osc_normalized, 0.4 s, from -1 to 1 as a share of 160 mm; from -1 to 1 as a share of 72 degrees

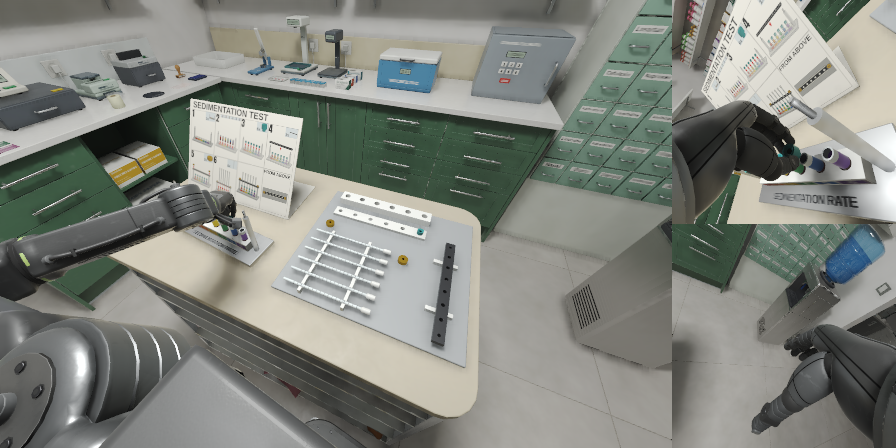R 415 -340 1116, 0 0 -100, 88 -48 0, 81, tips 13 -10 103, 18 89 104, 3 90 105, -11 90 102, -24 88 86. L 386 507 962, 11 25 -96, -86 -46 -22, 11, tips 13 -28 104, 20 -52 105, 5 -51 105, -9 -36 47, -18 -35 43. Base. Head 29 45. Camera 123 40 1397, 62 35 -70, 49 -87 0

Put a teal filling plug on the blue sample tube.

[0.000, 0.000, 0.000, 0.000, 0.000, 0.000, -1.00, 0.000, 0.000, 0.000, 0.000, 0.000, 0.000, 0.000, 0.000, 0.000, 0.000, 0.000, 0.000, 0.000, 0.000, 0.000, -0.009, -0.004, -0.050, 0.028, -0.025, 0.000, 1.00, 0.000, 0.000, 0.000, 0.000, 0.000, 0.000, 0.000, 0.000, 0.000, 0.000, 0.000, 0.000, 0.000, 0.000, 0.000, 0.000, 0.000, 0.000, 0.000, 0.000]
